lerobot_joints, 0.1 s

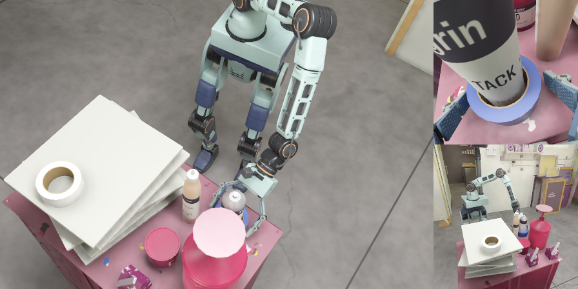R joints -54 60 -22 94 -91 23 147, 649 262 24, 74 -18 -64, -25 -97 -1, 130. Torso joints 436. Camera 1181 398 1259, -51 -20 -84, -46 88 7
{"j1.pos": -53.8, "j2.pos": 60.4, "j3.pos": -22.3, "j4.pos": 94.4, "j5.pos": -90.9, "j6.pos": 22.9, "j7.pos": 146.8, "grip.pos": 94, "t1.pos": 436.1}

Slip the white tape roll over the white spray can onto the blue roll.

{"j1.pos": -53.7, "j2.pos": 60.3, "j3.pos": -22.2, "j4.pos": 94.3, "j5.pos": -90.8, "j6.pos": 22.8, "j7.pos": 146.6, "grip.pos": 100, "t1.pos": 436.2}
